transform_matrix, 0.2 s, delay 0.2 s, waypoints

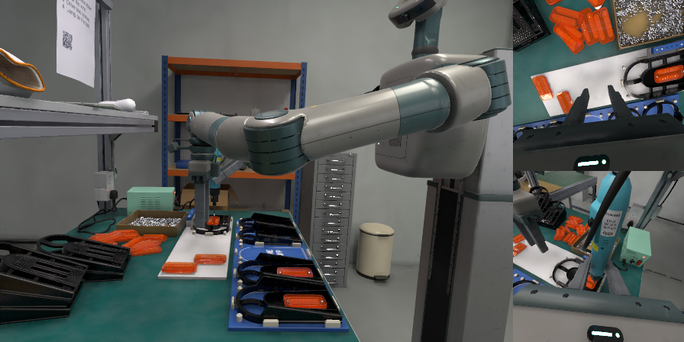R 632 -197 152, 76 28 -58, 35 -94 0, 36. L 642 37 76, -1 0 -100, -7 -100 0, 46. Base. Camera 531 885 328, -4 -99 -13, -100 3 4
right matrix: 0.543 0.350 0.763 0.632 0.204 -0.937 0.284 -0.197 0.815 0.001 -0.580 0.152; gripper: 0.036
left matrix: 0.997 -0.071 -0.007 0.642 -0.071 -0.997 0.004 0.037 -0.007 -0.003 -1.000 0.076; gripper: 0.046
base: 0.000 0.000 0.000

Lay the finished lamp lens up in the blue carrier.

right matrix: 0.541 0.347 0.766 0.632 0.199 -0.938 0.284 -0.197 0.817 -0.001 -0.577 0.142; gripper: 0.026
left matrix: 0.721 -0.693 -0.005 0.641 -0.693 -0.721 0.000 -0.013 -0.004 0.003 -1.000 0.076; gripper: 0.031
